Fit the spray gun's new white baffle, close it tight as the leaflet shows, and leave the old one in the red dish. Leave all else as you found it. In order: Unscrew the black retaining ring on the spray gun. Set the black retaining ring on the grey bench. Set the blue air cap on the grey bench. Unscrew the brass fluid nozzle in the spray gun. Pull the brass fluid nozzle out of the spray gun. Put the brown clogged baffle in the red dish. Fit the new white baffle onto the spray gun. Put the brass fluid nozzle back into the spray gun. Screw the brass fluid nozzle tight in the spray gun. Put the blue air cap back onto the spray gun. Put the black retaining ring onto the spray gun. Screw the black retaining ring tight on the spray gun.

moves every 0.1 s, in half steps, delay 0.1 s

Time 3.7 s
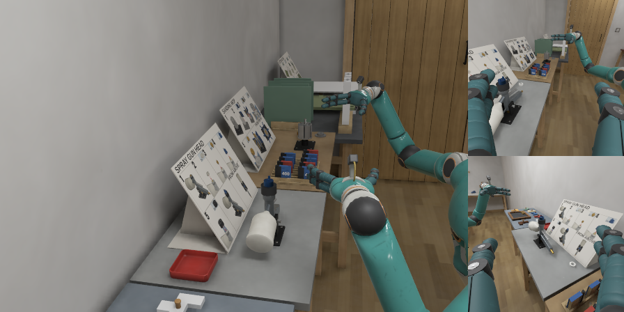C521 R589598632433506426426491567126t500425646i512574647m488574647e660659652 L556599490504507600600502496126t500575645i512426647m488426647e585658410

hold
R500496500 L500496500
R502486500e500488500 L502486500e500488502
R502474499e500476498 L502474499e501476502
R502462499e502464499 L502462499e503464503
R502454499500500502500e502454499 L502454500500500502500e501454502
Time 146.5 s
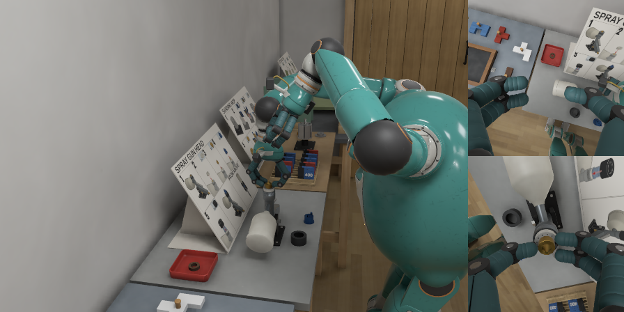C521 R516631547500600500412500547016t500483630i512517631m488516631e553571611 L513579496444583502503500600042t500531629i512471630m488471630e557559426

R500502500500498500500t500502498i500497498m500497498
Rt500510493i500492495m500492495
R500500500500502500500t500516489i500488492m500488492
R500500500500512500500i500488492
R500500500500522500500t500517490i500486492m500486492
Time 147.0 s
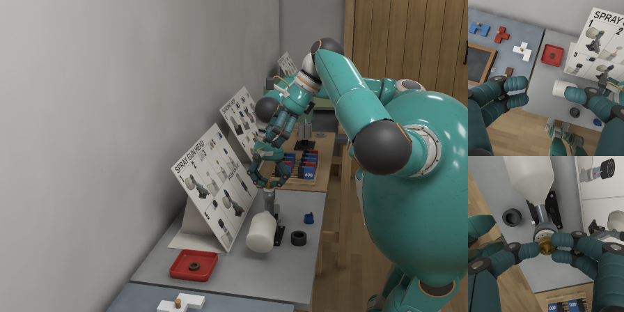C521 R516632547500600500412500548012t500485629i512514630m488514630e553571611 L513579496444583502503500600042t500531629i512471630m488471630e557559426

R500500500500528500500t500516491i500487493m500486493
R500500502500528500500t500514491m500487493e503490497
R500500502500528500500t500513492i500488493m500487493
R500500502500526500500t500512493i500490494m500488494
R500500502500522500500t500511494i500491495m500489495
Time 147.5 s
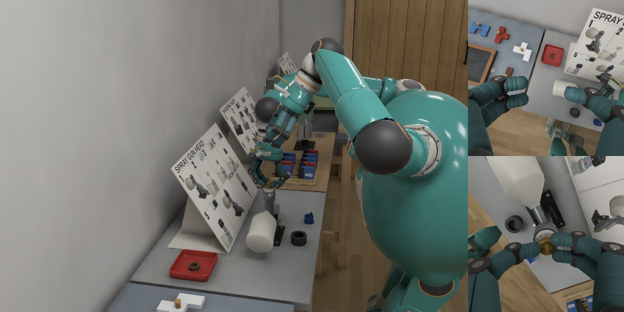C521 R516632546500600500426500567011t500485629i512513631m488515631e553569611 L513579496444583502503500600042t500531629i512471630m488471630e558558426

R500500502500516500500t500510494i500492495
R500500502500512500500t500510495m500490495
R500502502500510500500t500509495i500493496
R501502502500510500500t500508496i500494496
R501502502500510500500m500490495
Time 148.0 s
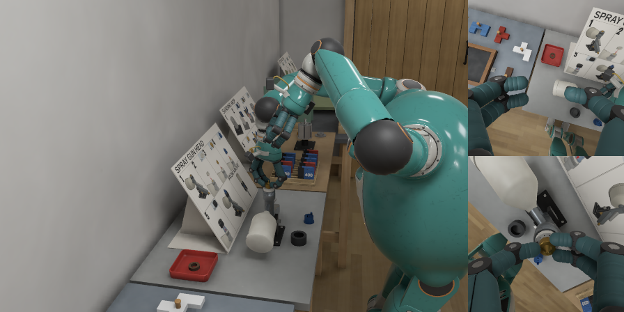C521 R516631546500600500434500575011t500485629i512512631m488515631e553569610 L513579496444583502503500600042t500531629i512471630m488471630e558558426

R501502502500516500500i500495496
R501502502500524500500
R501502502500526500500t500507496m500490495
R501500502500522500500
R503500503500514500500
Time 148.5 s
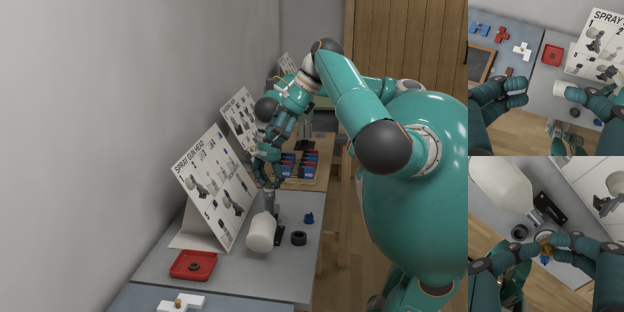C521 R515632546500600500448500585011t500485629i512511630m488516631e553569610 L513579496444583502503500600042t500531629i512471630m488471630e558558426

hold
hold
R502500500
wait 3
R500500500
Ri500497498m500490494
hold
hold
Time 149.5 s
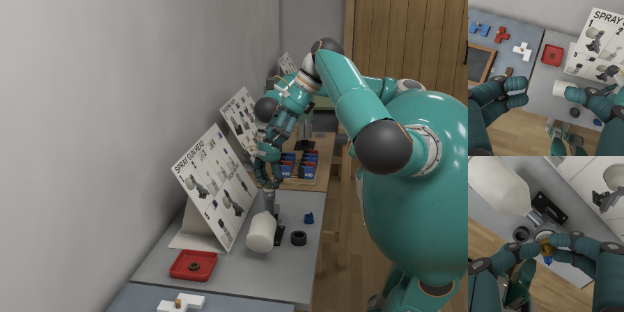C521 R515631546500600500451500587011t500485629i512511630m488515631e553569610 L513579496444583502503500600042t500531629i512471630m488471630e558558426

hold
R501500502t500503498i500499499m500495497
R501500502500498500500t500499500i500501500m500500501
Rt500498500i500502500m500502500
R501498502500502500500t500497500i500503500m500504500
R501486502t500496500i500504500m500505500
R502470500t500491500i500511500m500509500
R504462501500496500500t500489502i500514501m500510500
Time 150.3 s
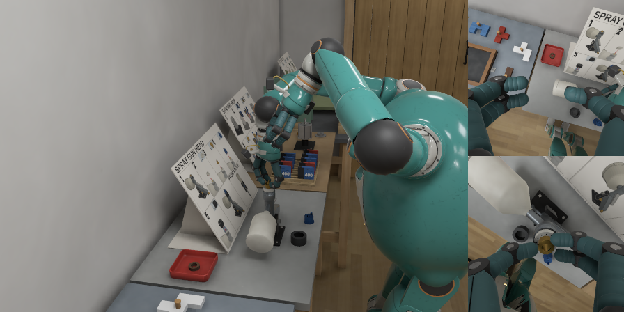C521 R516629547500600500452500588019t500481629i512515630m488519631e554567611 L513579496444583502503500600042t500531629i512471630m488471630e558558426

R509464506500492500500i500511500
R523478514500480500500t500495501m500504499
R536494521500464498500
R545508528500448498500t500500499i500501500
R549518529500438500500
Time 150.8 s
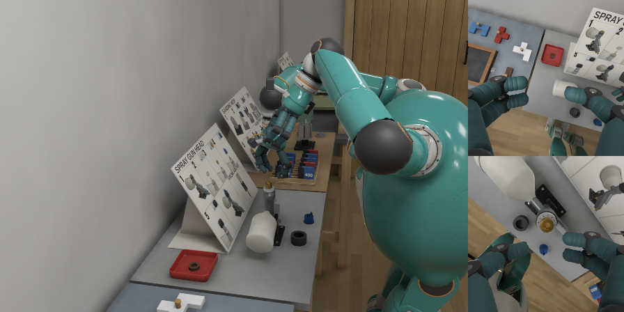C521 R522624550500600500435500576040t500470630i512527630m488528631e555565618 L513579496444583502503500600042t500531629i512471630m488471630e558558426

R551524529500436500500e507510545
R551528529500434498500
R547532528500434498500
R545538526500434498500
R541542525500434500500
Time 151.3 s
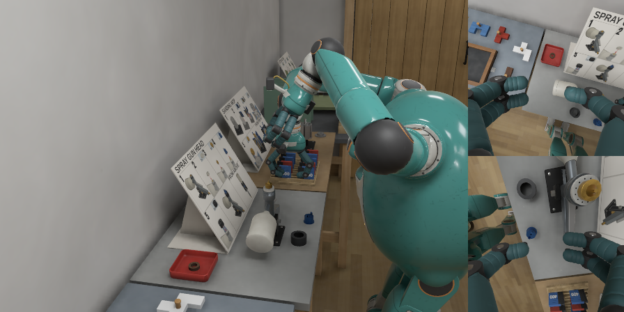C521 R535631558500600500403500525039t500471630i512527630m488528630e557570630 L513579496444583502503500600042t500531629i512471630m488471630e558558426

R541544525500432500500
R538546522502432499500
R533550518502432499500
R527556515500434500500e504530517
R523558514500434500500
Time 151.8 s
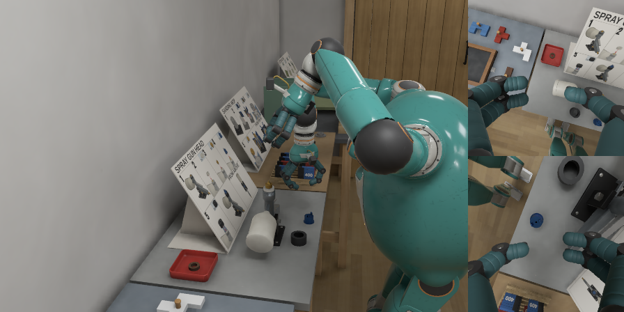C521 R545644563500600500407500463039t500471630i512527630m488528630e559579637 L513579496444583502503500600042t500531629i512471630m488471630e558558426

R518556511500438498500
R513554507500448498500
R508548502500464500500
R504538501500482500500
R502522500500494500500
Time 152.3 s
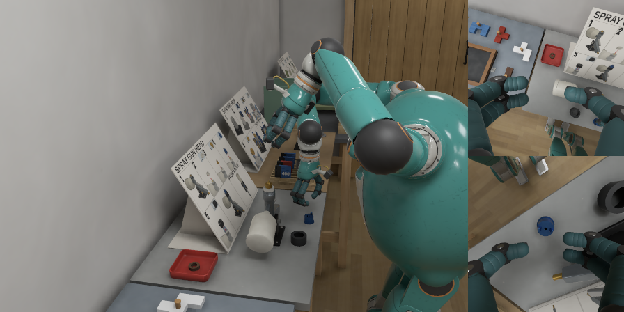C521 R549658566500600500433500426039t500471630i512527630m488528630e559587638 L513579496444583502503500600042t500531629i512471630m488471630e558558426

hold
hold
R500514500500500500500
R500528500
R502536500
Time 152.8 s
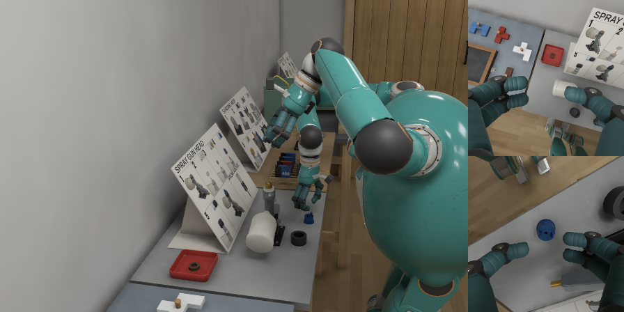C521 R549662566500600500434500425039t500471630i512527630m488528630e559590638 L513579496444583502503500600042t500531629i512471630m488471630e558558426

R500536500
R500534500
R500530500
R500526500
R500522500
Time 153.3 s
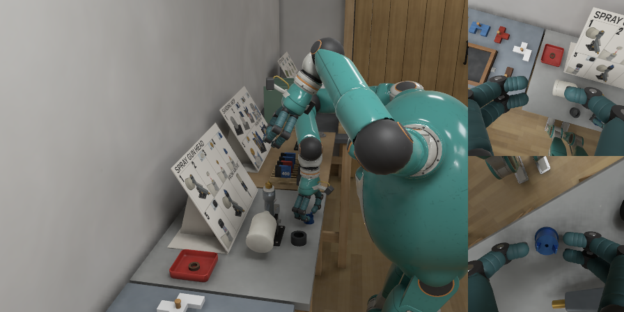C521 R549671566500600500434500425039t500471630i512527630m488528630e559595637 L513579496444583502503500600042t500531629i512471630m488471630e558558426

R502512500
R500504500
hold
hold
R500498500500498500500t500505500i500496500m500496500
Rt500512500i500489500m500488500
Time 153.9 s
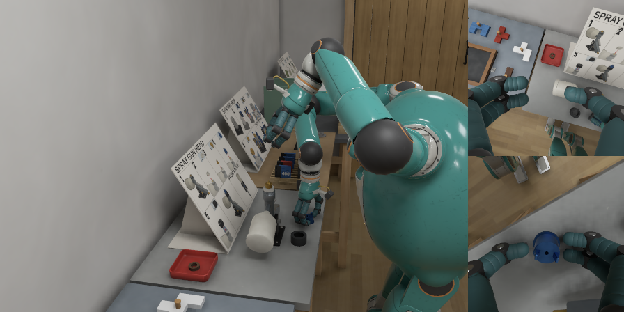C521 R549673566500600500434500425039t500471630i512527630m488528630e559596637 L513579496444583502503500600042t500531629i512471630m488471630e558558426

Rt500505498i500497499m500497499
Rt500499500i500498500m500498500
Rt500499500i500495500m500495500
Rt500501501i500496501m500496501
Rt500504500i500495500m500495500
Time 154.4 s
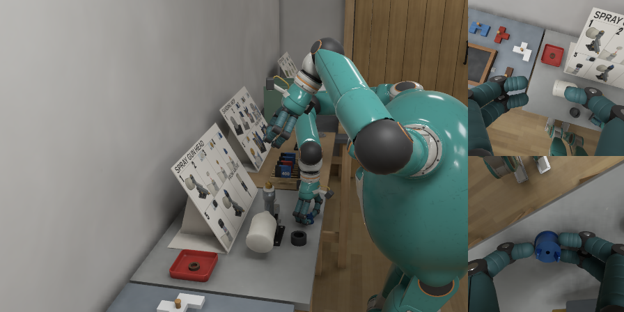C521 R549673566500600500435500424025t500477629i512519630m488520630e559596637 L513579496444583502503500600042t500531629i512471630m488471630e558558426

Rt500505500
R500490500500502500500t500505497i500496498m500496498
R500476500t500512493i500490495m500490495
R498462500500498500500t500517488i500484491m500484491
R498454500500494500500t500516491i500485492m500485492e498464501
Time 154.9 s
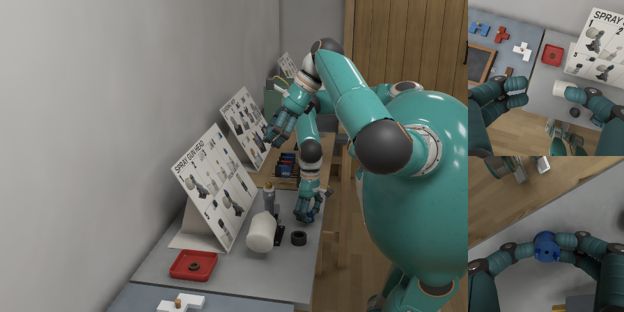C521 R549670566500600500434500425020t500480629i512518631m488518631e559593637 L513579496444583502503500600042t500531629i512471630m488471630e558558426

R494436499500486500500i500484492m500484492
R489420495500478500500t500515492i500485493
R482410489500474500500t500514492i500486493m500486493
R475408486500472498500t500513493i500487493m500487493
R466408481502470499500t500512494i500488494m500488494
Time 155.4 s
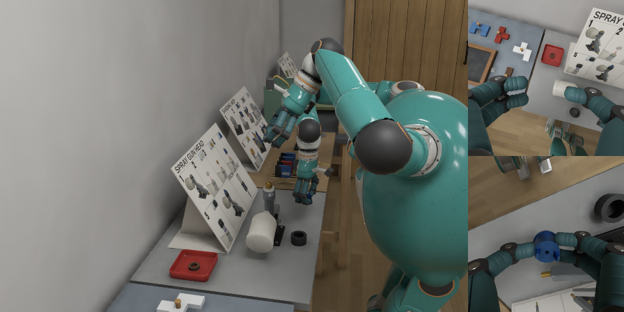C521 R546650564500600500449500414020t500480629i512517631m488518631e558580636 L513579496444583502503500600042t500531629i512471630m488471630e558558426

R461412476502470500500t500511494i500489494
R453418472500470500500t500510495m500489495
R446422470500470500500i500490495
R438430466500470500500t500509496m500490495
R433438461500470500500
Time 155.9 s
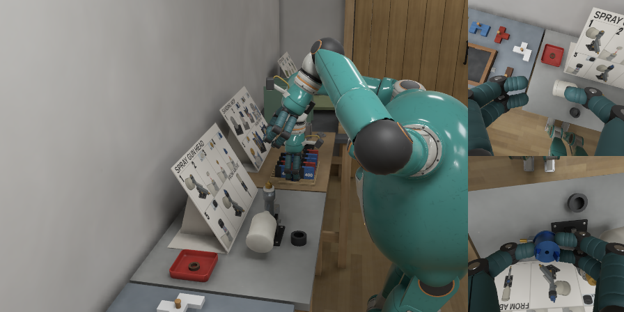C521 R533627557500600500475500403020t500480629i512517631m488518631e556570626 L513579496444583502503500600042t500531629i512471630m488471630e558558426

R432456460502472500500
R435472463502476500500
R448496471500482502500
R466518481500488502500
R482528491e496508484
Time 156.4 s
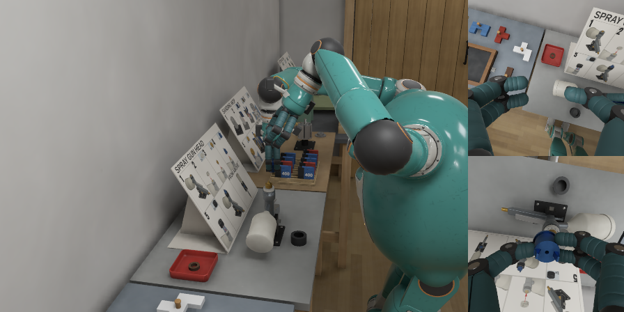C521 R517619548501600500496500400020t500480629i512517631m488518631e553569612 L513579496444583502503500600042t500531629i512471630m488471630e557558426

R495526497
R499514498
R500506500
Rt500508496
hold
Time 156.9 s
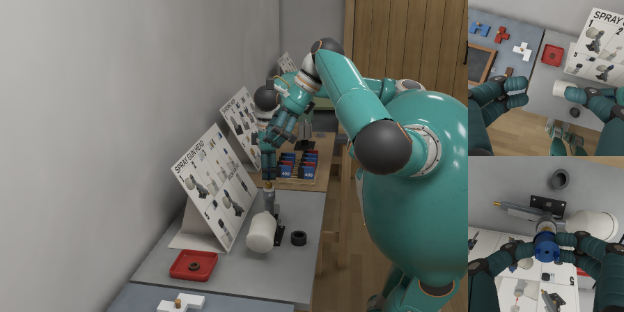C521 R516624547500600500498500400020t500480629i512517631m488517631e553570611 L513579496444583502503500600042t500531629i512471630m488471630e558558426

hold
R500504500498498500500
R500508500494496500500
R500512500492496500500
R500512500494498500500
R502512500
